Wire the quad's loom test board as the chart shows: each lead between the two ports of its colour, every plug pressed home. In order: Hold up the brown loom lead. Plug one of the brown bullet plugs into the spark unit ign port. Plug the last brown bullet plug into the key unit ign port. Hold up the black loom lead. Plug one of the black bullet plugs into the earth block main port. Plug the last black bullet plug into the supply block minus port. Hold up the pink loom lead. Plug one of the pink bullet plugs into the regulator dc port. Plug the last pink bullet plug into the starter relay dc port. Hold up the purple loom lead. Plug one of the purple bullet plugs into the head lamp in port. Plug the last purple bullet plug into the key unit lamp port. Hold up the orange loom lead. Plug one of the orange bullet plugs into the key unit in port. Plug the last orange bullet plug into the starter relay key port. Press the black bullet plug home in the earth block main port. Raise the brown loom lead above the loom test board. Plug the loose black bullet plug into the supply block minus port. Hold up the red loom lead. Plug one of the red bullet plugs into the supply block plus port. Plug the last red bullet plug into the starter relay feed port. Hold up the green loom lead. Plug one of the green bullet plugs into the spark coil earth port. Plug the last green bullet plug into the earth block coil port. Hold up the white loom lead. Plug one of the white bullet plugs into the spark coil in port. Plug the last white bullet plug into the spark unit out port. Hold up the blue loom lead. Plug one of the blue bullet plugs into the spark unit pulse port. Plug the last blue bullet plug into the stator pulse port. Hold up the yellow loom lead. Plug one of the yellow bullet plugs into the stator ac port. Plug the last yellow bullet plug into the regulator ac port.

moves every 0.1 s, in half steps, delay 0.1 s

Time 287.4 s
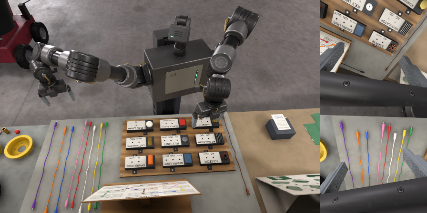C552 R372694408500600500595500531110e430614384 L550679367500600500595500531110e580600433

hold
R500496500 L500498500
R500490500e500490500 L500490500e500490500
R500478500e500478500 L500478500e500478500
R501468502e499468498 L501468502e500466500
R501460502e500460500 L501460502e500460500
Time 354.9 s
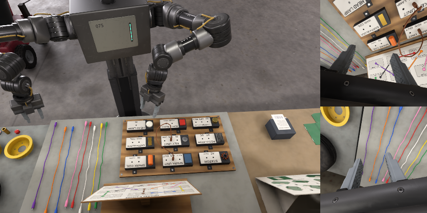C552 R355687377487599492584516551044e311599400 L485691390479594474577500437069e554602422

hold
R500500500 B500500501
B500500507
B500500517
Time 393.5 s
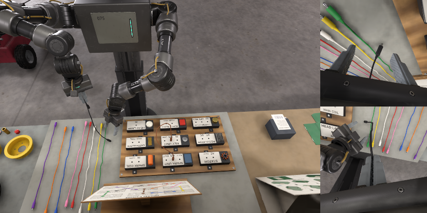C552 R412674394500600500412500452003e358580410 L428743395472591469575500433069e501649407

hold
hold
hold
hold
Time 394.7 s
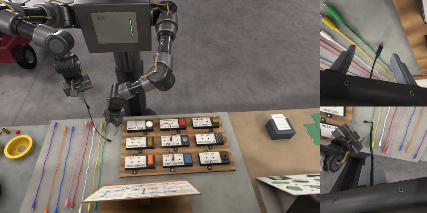C552 R412674394500600500412500452003e358580410 L428743395472591469575500433069e501649407

hold
hold
hold
hold
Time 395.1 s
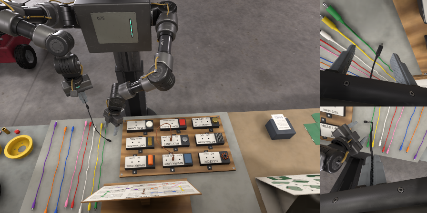C552 R412674394500600500412500452003e358580410 L427743395472591469575500433069e501649407

hold
hold
hold
hold
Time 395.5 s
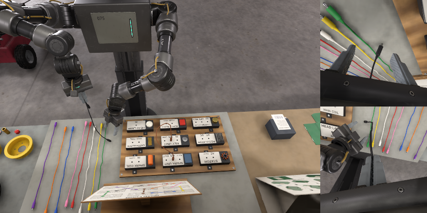C552 R412674394500600500412500452003e358580410 L427743395472591469575500433069e501649407

hold
hold
hold
hold
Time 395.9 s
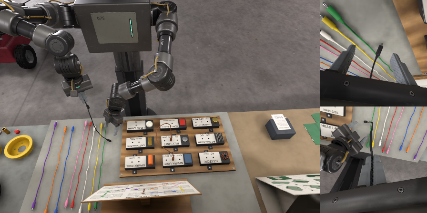C552 R412674394500600500412500452003e358580410 L427743395472591469575500433069e501649407

hold
hold
hold
hold
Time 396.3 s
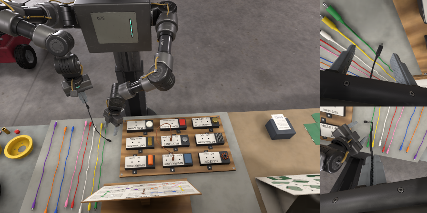C552 R412674394500600500412500452003e358580410 L427743395472591469575500433069e501649407

hold
hold
hold
hold
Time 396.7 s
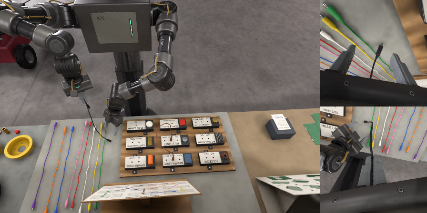C552 R412674394500600500412500452003e358580410 L427743395472591469575500433069e501649407

hold
hold
L499510492504500496474
L500522482509500491500
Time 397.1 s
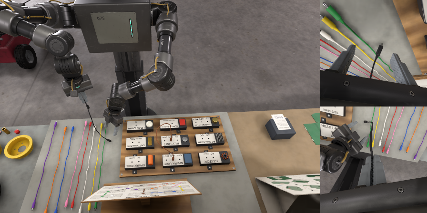C552 R412674394500600500412500452003e358580410 L428744394473591470575500434069e500649408

L499534472515500485500
L497538468518500482500
L491534467517500484500
L487526469511500491500
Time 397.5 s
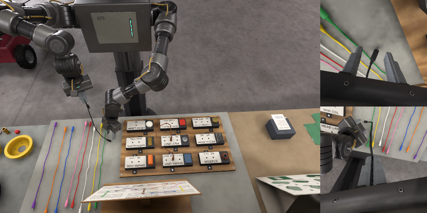C552 R412674394500600500412500452003e358580410 L427751388483597480575500433043e491651410

L484518473
L484510479500500498500
L491504487
hold
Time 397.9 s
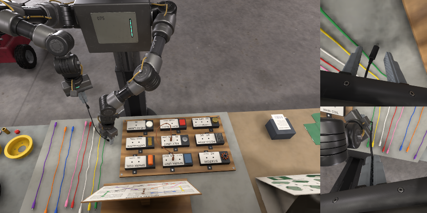C552 R412674394500600500412500452003e358580410 L424754384485597482574500433043e484653412

L500500500
L500500502500498500460
L500500500500498500460
L500500500500500500460
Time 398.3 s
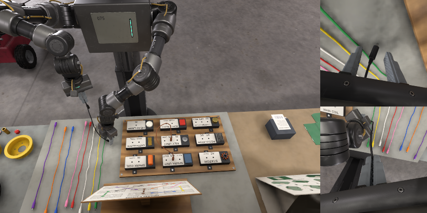C552 R412674394500600500412500452003e358580410 L424754383485597482575499434038e484653412

L500498500500500500462
hold
hold
L500500500
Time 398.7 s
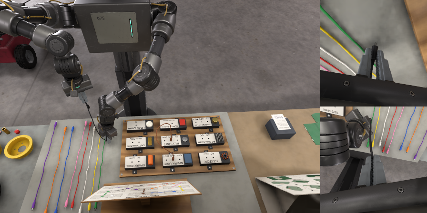C552 R412674394500600500412500452003e358580410 L424754383485597482575499434010e484653412

hold
hold
hold
hold
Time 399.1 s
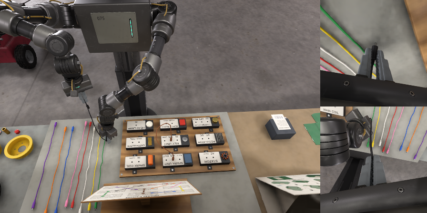C552 R412674394500600500412500452003e357580410 L424754383485597482575499434010e484653412

L508478501
L518450500
L538418495498502502500
L556400495497504506500
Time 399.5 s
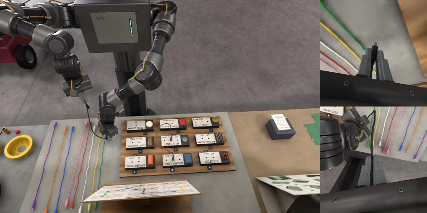C552 R412674394500600500412500452003e357580410 L427745383484597482575499434010e490647408

L585404490489508515500e644434473
R504500500500502500500 L609426488480514524500e686454491
R511502493504512498500 L631456484473516533500e721486520
R523508484508526495500 L635482484469518537500e724516552
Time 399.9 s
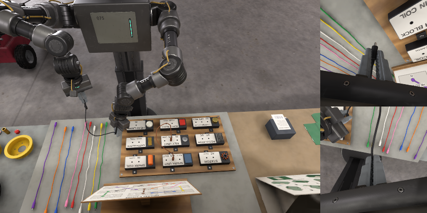C552 R412675393501600501411501455003e358580410 L448729381469590471569501428010e525638407

R538514472511544493500 L621514487471516533500
R549518463515560493500e528534477 L599534489474512526500
R554522455519568492500e536542475 L558546495483506516500
R556524451523574492500e540552472 L526546496491502507500
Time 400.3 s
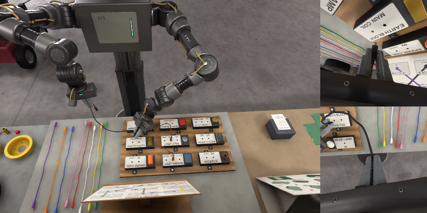C552 R422678386508599510401509493003e363587405 L468734379450577461562500422010e555647420

R558524451528576493500e544556474 L504530498
R558524451528576495500 L500514500
R558522455528570499500 L500504502500500500500
R553518461526560502500 L502500502
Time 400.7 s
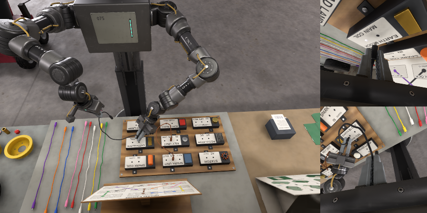C552 R434683376520595523412507546003e374599400 L468738378449576459562500422010e555650421

R542512472520544500500
R524508482512530501500
R509504491506516499500
hold
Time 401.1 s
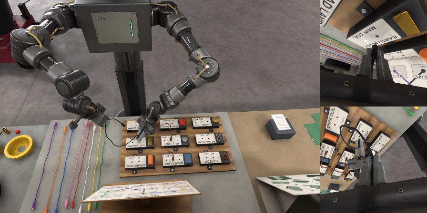C552 R440685372525593528425500567003e381605399 L469738378449576460562500422010e555650421

R498500502500500500500
R500500502
hold
hold
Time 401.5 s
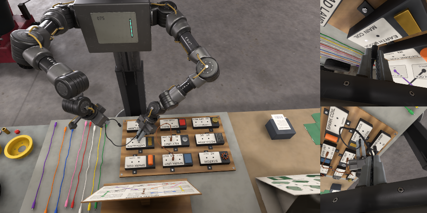C552 R440685372525593528425500567003e381605399 L468738378449576460562500422010e555650421

hold
hold
hold
hold
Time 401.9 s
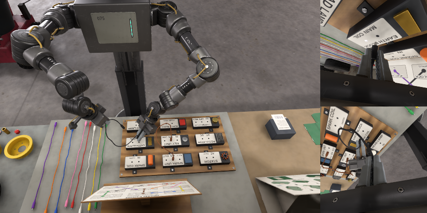C552 R440685372525593528425500567003e381605399 L468738378449576460562500422010e555650421

hold
hold
hold
hold
